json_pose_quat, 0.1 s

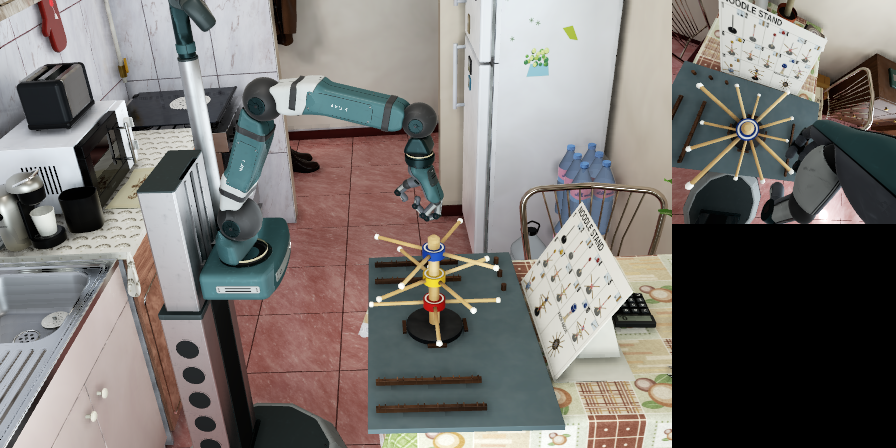R 495 -66 415, -54 27 -80, 72 -35 -60, 24, tips 16 19 106, 17 74 108, 6 43 74. Base. Camera 531 -1474 1192, -13 86 -50, 99 11 -8
{"arm": {"position": [0.495, -0.066, 0.415], "rotation": [0.269, -0.805, -0.501, 0.168], "gripper": 0.024, "thumb": [0.016, 0.019, 0.106], "index": [0.017, 0.074, 0.108], "middle": [0.006, 0.043, 0.074]}, "base": [0.000, 0.000, 0.000]}

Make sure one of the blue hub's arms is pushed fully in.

{"done": true}
